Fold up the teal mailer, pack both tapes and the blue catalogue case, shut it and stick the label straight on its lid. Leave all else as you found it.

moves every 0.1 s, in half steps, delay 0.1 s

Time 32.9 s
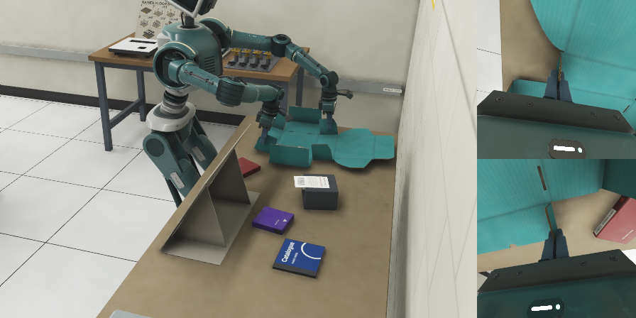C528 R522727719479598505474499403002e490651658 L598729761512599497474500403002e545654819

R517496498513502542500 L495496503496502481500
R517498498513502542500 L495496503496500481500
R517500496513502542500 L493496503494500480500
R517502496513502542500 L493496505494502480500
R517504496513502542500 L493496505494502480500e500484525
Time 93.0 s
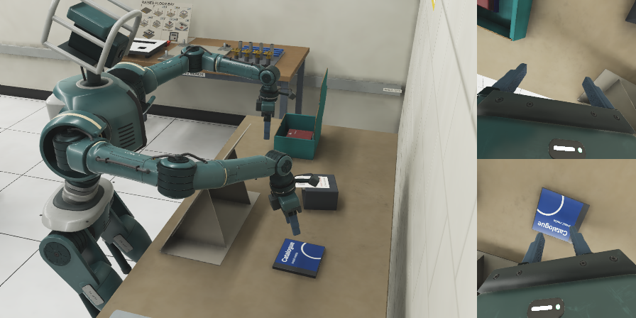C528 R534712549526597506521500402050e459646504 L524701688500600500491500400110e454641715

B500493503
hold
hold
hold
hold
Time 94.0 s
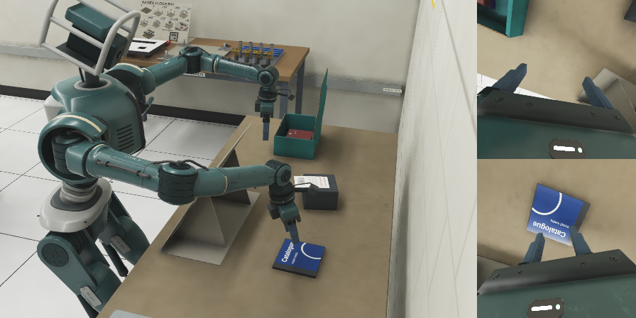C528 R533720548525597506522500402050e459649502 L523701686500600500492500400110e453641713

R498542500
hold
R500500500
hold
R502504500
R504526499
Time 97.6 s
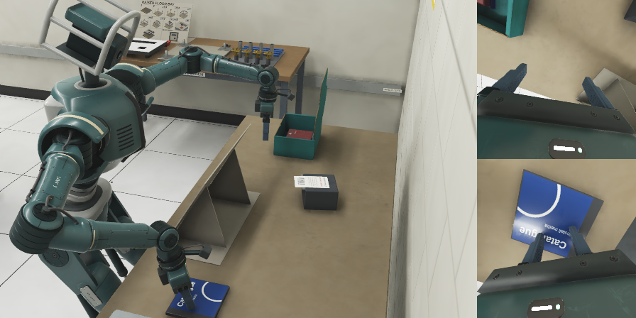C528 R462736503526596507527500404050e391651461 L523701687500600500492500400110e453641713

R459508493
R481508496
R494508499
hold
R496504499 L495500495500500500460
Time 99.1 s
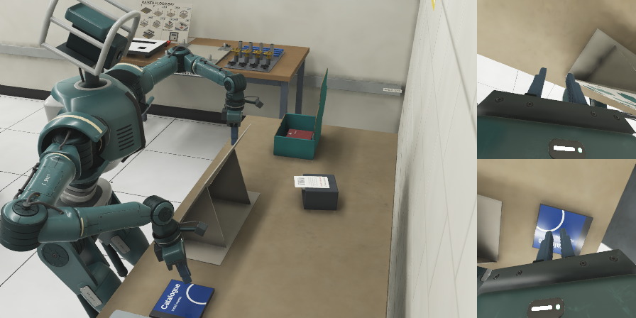C528 R465720506530595503516499401010e389649461 L491701665500600501492501400035e441642720

R588504537500518490500 L437512428498500502500
R592504538500518490500 L444512432
R591510539502518492500 L465508457
R592510538502518492500 L487504485
R591510539502518490500 L498502500
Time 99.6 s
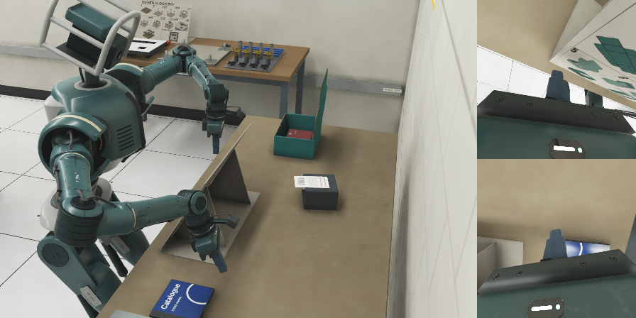C528 R488721515537593498499499400000e416649465 L477704649500600500492500400000e447641717

R588508537500516490500
R556506523501510494500
R521500509
hold
hold
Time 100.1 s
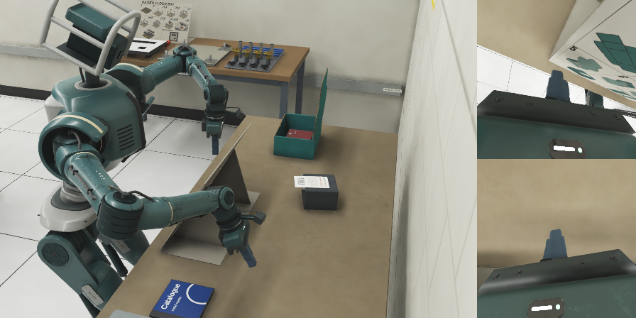C528 R504723522541591495488500401000e432651473 L477704649500600500492500400000e447641717

hold
hold
B498498498
B493493494
B485486487
R498500498 B476479480
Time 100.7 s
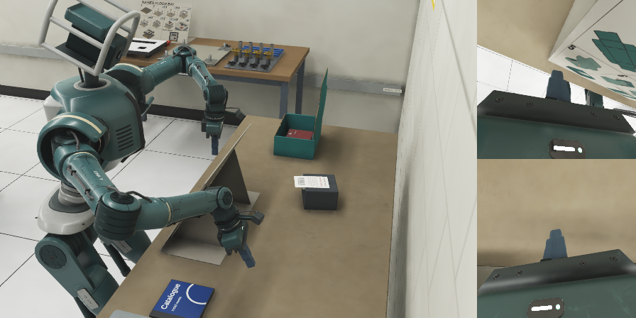C528 R503723521541591495487500401000e429651471 L476704648499600500491500400000e446641716

B469473475
B465468472
B464466470
B464467470
B467470472
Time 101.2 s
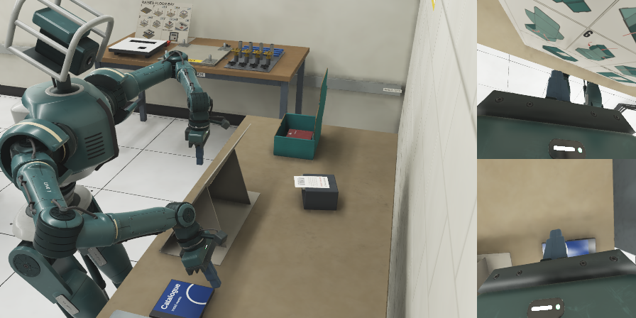C528 R478723499541591491479500402000e401651456 L462704627500600500482500402000e439641698

B471474475
B477480481
B485486487
B493494494
hold
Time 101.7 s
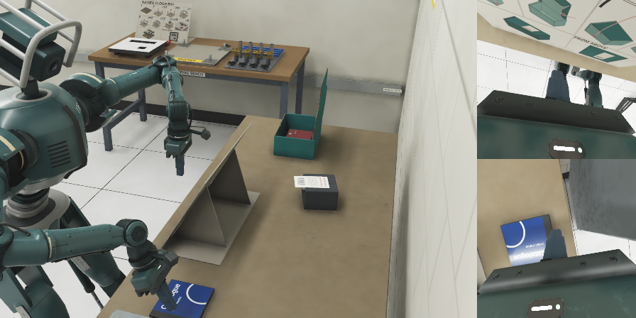C528 R454723481540591488471500404000e374651445 L449704611500600500474500403000e432641683

hold
hold
hold
hold
hold
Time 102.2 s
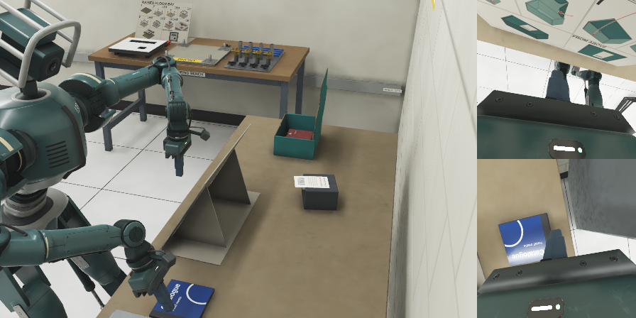C528 R454723481540591488471500404000e373651445 L449704610500600500474500403000e432641683

L497502458499500496500
L493504414498500491500
L493504390496502489500
L494504392495502487500e565488404
L493506396495500487500e557486396
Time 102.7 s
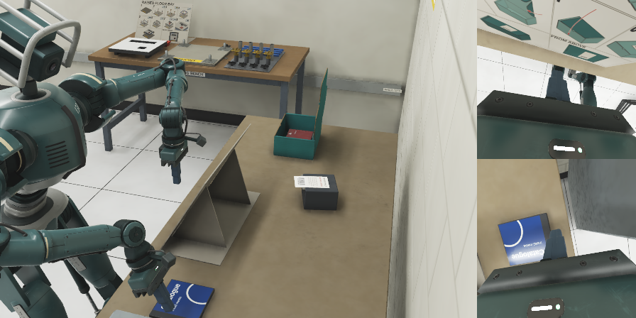C528 R454723481540591488471500404000e373651445 L448705596505600499473500404000e442640671

L493506396496500489500
L494504394496502489500
L496506394494502488500
L498508395494502488500
L501508398494502488500e514500394
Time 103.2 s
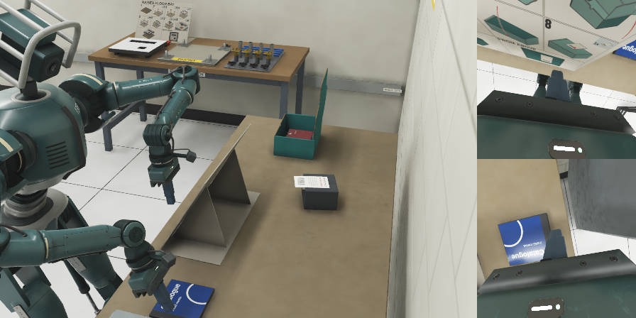C528 R454723481540591488471500404000e373652445 L446706569515599496473500404000e454638643

L505510399494500488500
L510512402497500487500
L516516403497502487500
L523518407496502489500
L533524417494502488500
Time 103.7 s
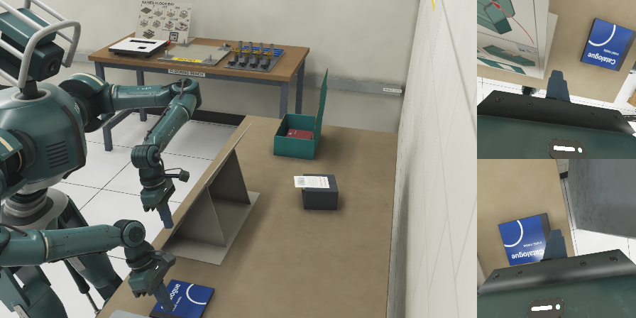C528 R454723481540591488471500404000e373651445 L448709542526596493472500404000e455640616

L541528427494502488500e487518440
L552532444495502487500e489516457
L560536462497500487500e492520472
L562542481496500489500e497526487
R500506500 L558548497496502489500
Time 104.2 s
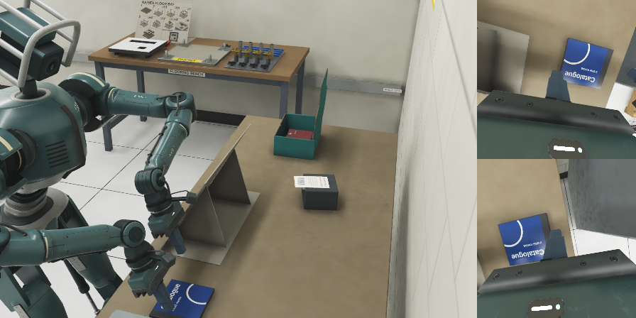C528 R454723481540591488471500404000e373651445 L459717525536593489471500404000e452645602

R500534502 L536562502
R500562502 L514570503
R500552502 L500550500
hold
L500500502
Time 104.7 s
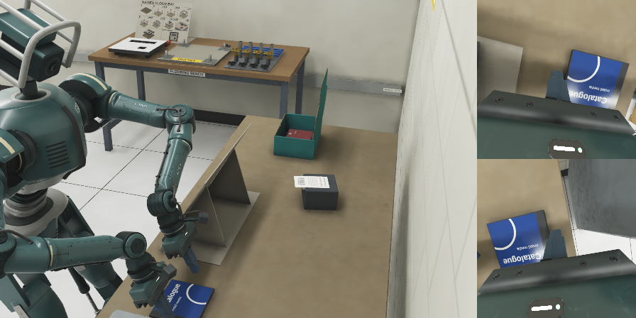C528 R454732481540591488471500404000e375655446 L467731525540591488470500405000e452654601

L500500502
hold
hold
R498510500 L500510490
R498522500 L500520484
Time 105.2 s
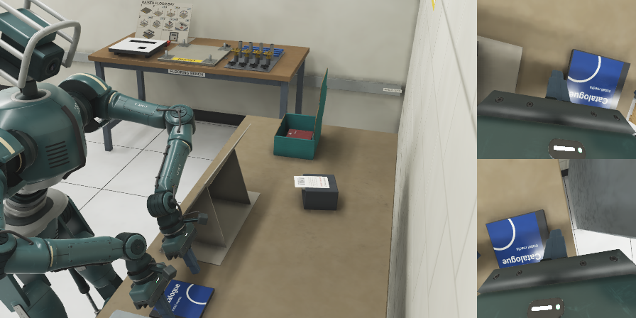C528 R454732481540591488471500404000e375655446 L467731525540591488470500404000e452654601

R499530504 L500528484
R501528506498500500500 L498528489e492512482
R502518511 L496520491
R504508511 L496508489
R506502512 L497502487
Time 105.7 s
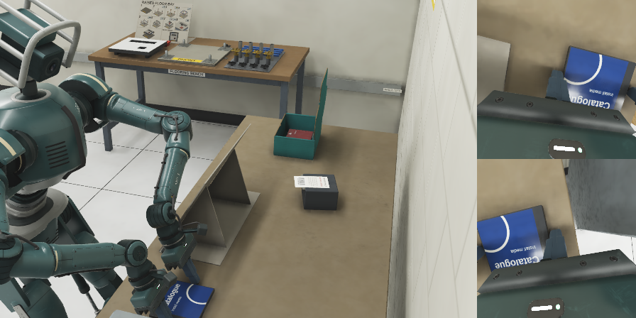C528 R454738483540591487471500404000e376658447 L467737521540591488470500404000e450658597

R504500511 L496500489
L498500491498500500500
L495500493
hold
hold
R502484511 L495484493
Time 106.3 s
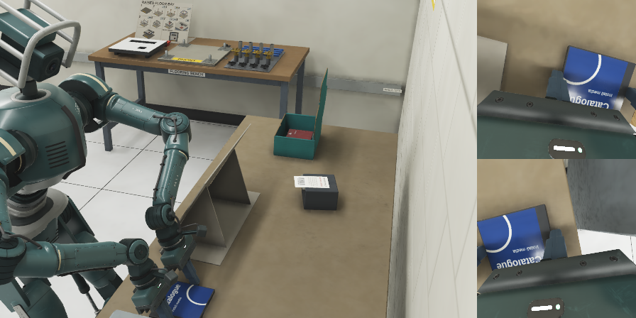C528 R454738483540591486470498405000e378659448 L467738520541591488471501404000e449658595

R502466511 L493466494
R496436516 L488436497
R487416522 L481416504e511446515
R482404527 L477404509
R481404528 L475404511
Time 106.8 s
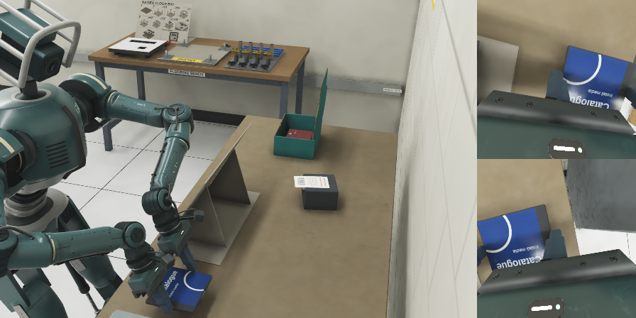C528 R452725485540591486469498405000e376654446 L465724522541591489471501404000e451651597

R481406530504498499500 L475406513
R480404532e489458495 L474404515e505470515
R480404534e492456498 L474404517e501442523
R481406537 L473406518498502502500
R478408540 L473406520
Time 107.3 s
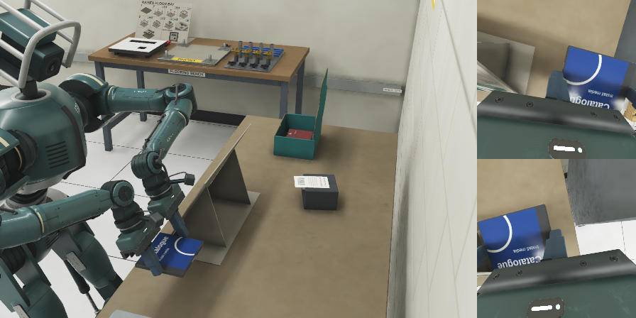C528 R446701490540591486469498405000e372644444 L459700527541590489471501404000e453638604

R478410542 L472410524
R479410548 L473410529
R478412550 L472412533e493450537
R477414556 L471414536e491448541
R478418561 L470416540
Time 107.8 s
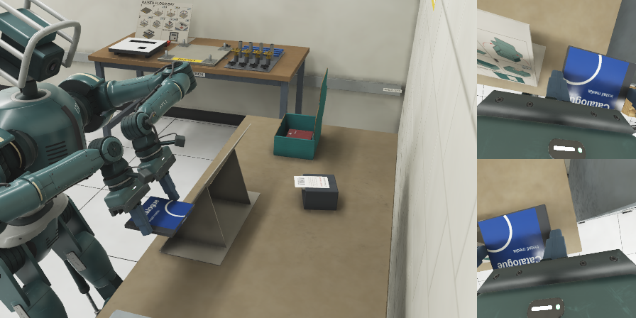C528 R440678499539591485469498405000e374634446 L453678536541591489471502404000e452625613

R478422567 L473420547
R481426572e532446532 L475426554
R487434581e540442542 L480434561
R494444587 L487442567
R517460588 L511458568
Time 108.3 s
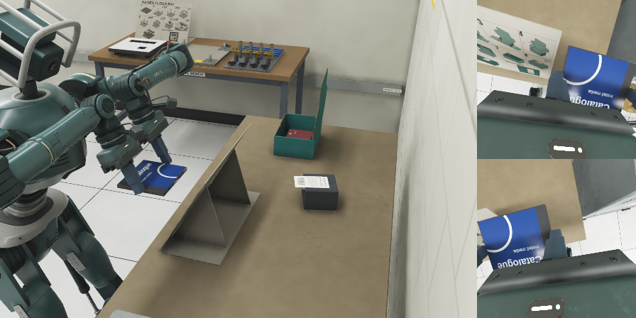C528 R435660515539591485469498405000e381621454 L448660552541590489471502404000e449615627

R537474578505496497500 L531474561
R533488553 L527488535
R517494526
hold
hold
